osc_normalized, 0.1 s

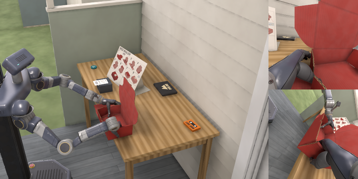R 632 -163 803, 34 6 -94, -18 98 0, 30, tips 14 40 123, 21 86 126, 4 84 125, -12 83 121, -28 83 110. L 644 94 804, 38 -67 -64, -92 -28 -26, 96, tips 20 18 120, 21 -96 126, 4 -106 125, -13 -107 122, -28 -104 103. Base. Camera 548 -1662 2085, 11 84 -52, 99 -13 0

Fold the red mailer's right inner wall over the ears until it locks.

[0.000, 0.000, 0.000, 0.000, 0.000, 0.000, 1.00, 0.000, 0.000, 0.000, 0.000, 0.000, 0.000, 0.006, -0.007, -0.001, -0.002, -0.015, 0.002, 0.003, -0.011, -0.001, 0.000, 0.000, 0.000, 0.000, 0.000, 0.000, -0.87, 0.000, 0.000, 0.000, 0.000, 0.000, 0.000, 0.000, 0.000, 0.000, 0.000, 0.000, 0.000, 0.000, 0.000, 0.000, 0.000, 0.000, 0.000]
